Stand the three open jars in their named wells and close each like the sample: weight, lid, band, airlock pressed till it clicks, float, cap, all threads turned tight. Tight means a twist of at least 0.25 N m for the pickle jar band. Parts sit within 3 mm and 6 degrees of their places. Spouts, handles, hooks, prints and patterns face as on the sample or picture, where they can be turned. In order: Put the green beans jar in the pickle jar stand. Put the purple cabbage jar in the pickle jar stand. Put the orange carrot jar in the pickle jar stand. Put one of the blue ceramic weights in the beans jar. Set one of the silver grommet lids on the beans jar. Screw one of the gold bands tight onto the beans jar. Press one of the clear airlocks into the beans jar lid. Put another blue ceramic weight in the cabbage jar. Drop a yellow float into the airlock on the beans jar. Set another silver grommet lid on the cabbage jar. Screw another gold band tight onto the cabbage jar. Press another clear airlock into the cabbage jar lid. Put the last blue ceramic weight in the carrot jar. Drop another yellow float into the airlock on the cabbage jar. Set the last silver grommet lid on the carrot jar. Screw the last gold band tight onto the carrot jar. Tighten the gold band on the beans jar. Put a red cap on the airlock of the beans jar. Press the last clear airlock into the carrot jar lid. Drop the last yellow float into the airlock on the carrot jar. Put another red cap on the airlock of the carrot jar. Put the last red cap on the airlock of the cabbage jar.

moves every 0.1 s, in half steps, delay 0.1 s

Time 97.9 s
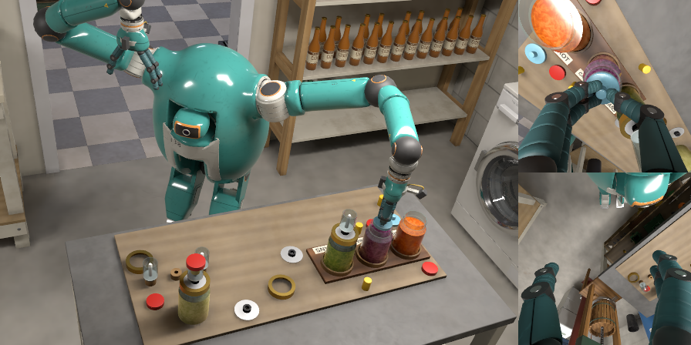C539 R436716612500600500594500465126t500425646i512574647m488574647e376694636 L617772544500600500465500406004t500510645i512489646m488489646e613715619

L500524500e502508501
L498524501
L500516500
L500508500
hold
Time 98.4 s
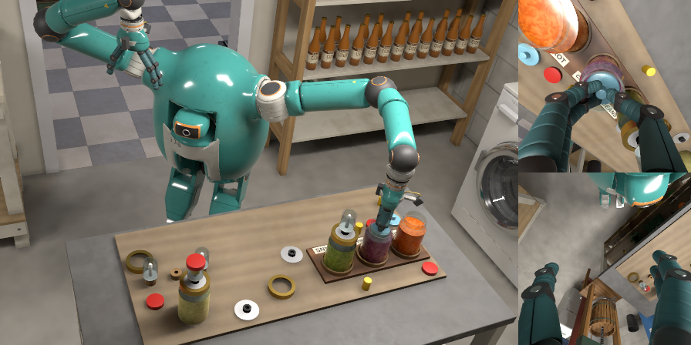C539 R436716612500600500594500465126t500425646i512574647m488574647e376695636 L617778544500600500465500406004t500510645i512489646m488489646e614716619

hold
L500500500
hold
Lt500493497i500507497m500507497
L500502500t500498499i500502499m500502499
Lt500501500i500499500m500499500
Lt500502500i500498500m500498500
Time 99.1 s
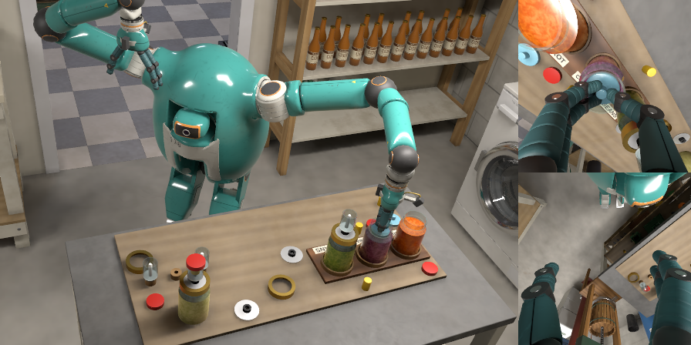C539 R436716612500600500594500465126t500425646i512574647m488574647e376695636 L617778544500600500465500406005t500511645i512489646m488489646e614716619

Li500498500m500498500
L500494500
L500486500
L500476500t500501500
L500472500t500502500
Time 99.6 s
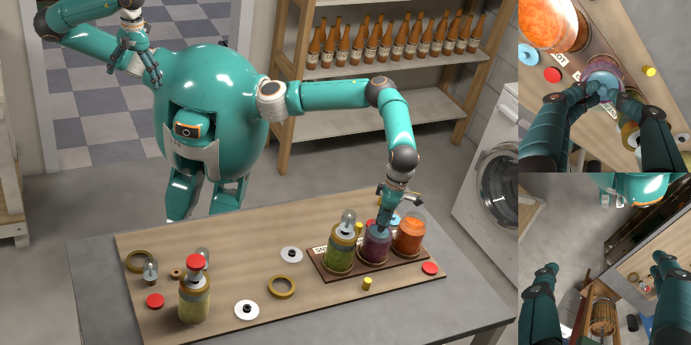C539 R436716612500600500594500465126t500425646i512574647m488574647e376695636 L616777544500600500465500406009t500512645i512486647m488486646e614716619

L500480500t500502500
hold
Lt500501500
hold
L500500500t500505500i500495500m500495500
L500492500t500514500i500487500m500487500
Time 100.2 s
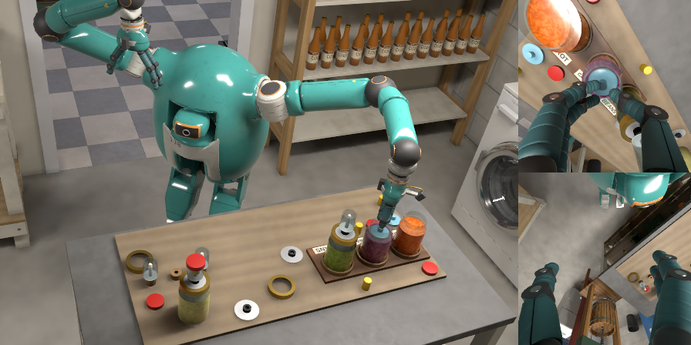C539 R436716612500600500594500465126t500425646i512574647m488574647e376695636 L617773544500600500465500406012t500515645i512486647m488486646e614716619

L499484496i500487500m500487500
L494476481500498500500i500491500
L489474462
L482488439500498500500
L477510421500496500500t500500501
